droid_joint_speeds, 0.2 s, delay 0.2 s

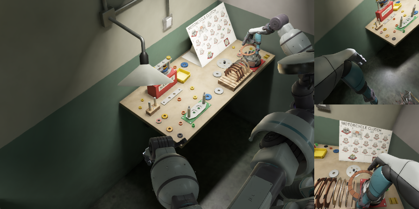R joints 32 47 23 98 54 -85 18, 650 -616 169, 4 32 -95, 94 -34 -7, 78, tips 21 -11 152, 22 121 155, 9 55 84. L joints 69 105 -53 134 84 -57 26, 443 450 234, -25 4 -97, -95 17 25, 119, tips 22 14 152, 30 -130 154, 6 -130 154. Torso joints 477. Base. Camera -99 938 1428, 50 -46 -73, -73 -69 -6

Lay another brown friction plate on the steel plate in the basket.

[0.05, -0.08, 0.13, -0.44, 0.12, 0.14, -0.26, 0.47, 0.000, 0.000, 0.000, 0.000, 0.000, 0.000, 0.000, 0.000, 0.000, 0.00, 0.01, -0.01, 0.00, 0.00, 0.01, 0.00, 0.00, 0.000, 0.000, 0.000, 0.000, 0.000, 0.000, 0.000, 0.000, 0.000, 0.001, 0.000, 0.000, 0.00]
